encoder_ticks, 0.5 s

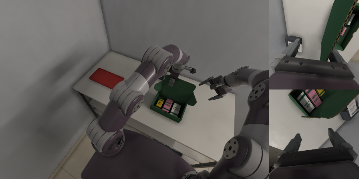R joints 4 37 18 71 24 49 13, 580 -158 253, 15 30 -94, 51 80 33, 94. L joints -15 49 6 69 -5 43 107, 606 53 227, 22 0 -98, -98 2 -22, 94. Torso joints 802. Base. Head 29 54. Camera 8 32 848, 51 28 -81, 48 -88 0
2094,2469,2247,2860,2322,2602,2194,94,1874,2608,2116,2837,1993,2542,3268,94,802,0,0,2048,2373,2667

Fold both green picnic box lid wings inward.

2094,2471,2246,2858,2322,2604,2194,94,1858,2541,2182,2938,1914,2360,3359,94,802,0,0,2048,2373,2668
